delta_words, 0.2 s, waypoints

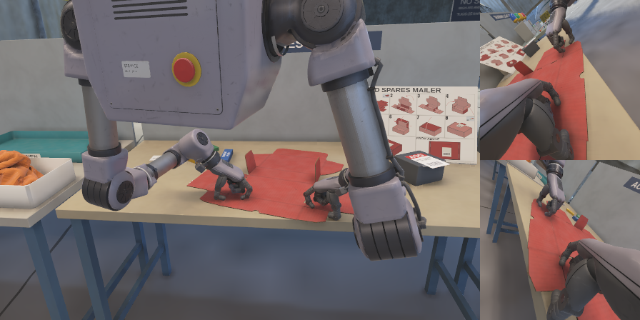R 218 519 874, -8 99 11, -58 -13 80, 29, tips 15 16 108, 24 77 110, 5 44 74, -11 40 67, -27 37 60. L -42 520 974, 1 100 0, -99 1 -11, 29, tips 16 -16 108, 24 -76 109, 5 -44 74, -11 -40 66, -27 -37 59. Base. Camera 520, -1 37 93, 100 4 0

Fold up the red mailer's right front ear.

R left 10 down 1 away 4 tipaway 0 close 1t501500501i500500500m500500500r500500500l500500500 L left 1 down 9 near 1 tipaway 0 open 1t499500502i500498503m500500500r500500500l500500501
